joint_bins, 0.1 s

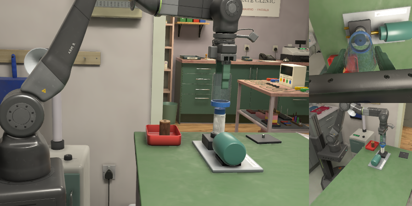R joints -2 38 54 0 87 -167, 647 -49 212, 0 -1 -100, -20 -98 0, 58. Torso joints 412. Camera 136 -1023 352, 29 94 -19, 96 -28 3

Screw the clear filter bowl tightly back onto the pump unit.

128 129 131 128 124 128 118 128
